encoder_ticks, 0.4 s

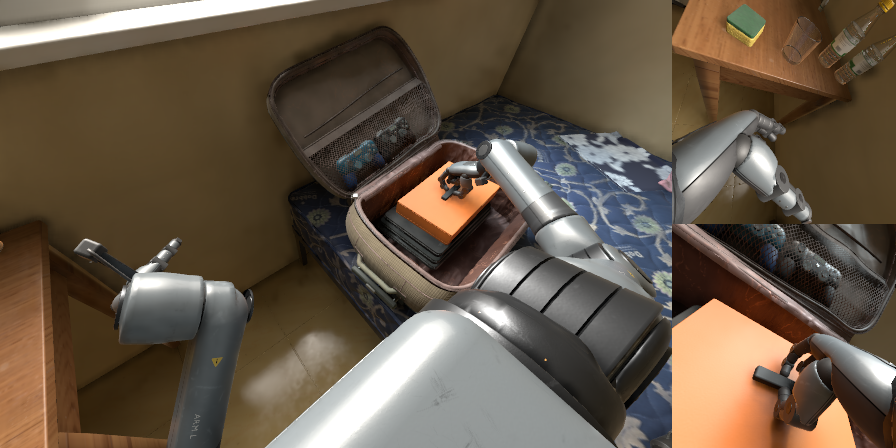R joints -19 56 30 78 75 -57 -29, 369 -719 147, 0 -1 -100, 99 -13 0, 5, tips 16 31 108, 25 59 110, 6 45 63, -14 43 56. L joints 6 2 -46 125 -37 -101 156, 497 59 315, 84 -35 -42, -5 -81 58, 96, tips 17 13 122, 29 -106 123, 6 -107 125, -18 -107 121. Torso joints 472. Base. Head -38 50. Camera 111 -49 722, 51 -40 -77, -62 -79 0
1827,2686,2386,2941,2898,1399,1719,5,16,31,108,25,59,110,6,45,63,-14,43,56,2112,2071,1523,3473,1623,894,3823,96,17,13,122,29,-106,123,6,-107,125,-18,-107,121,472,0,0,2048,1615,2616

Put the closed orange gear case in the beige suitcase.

1823,2690,2389,2948,2897,1391,1727,0,20,48,99,24,43,99,6,45,63,-14,43,56,2111,2072,1524,3475,1624,894,3823,96,17,13,122,29,-106,123,6,-107,125,-18,-107,121,472,0,0,2048,1616,2616
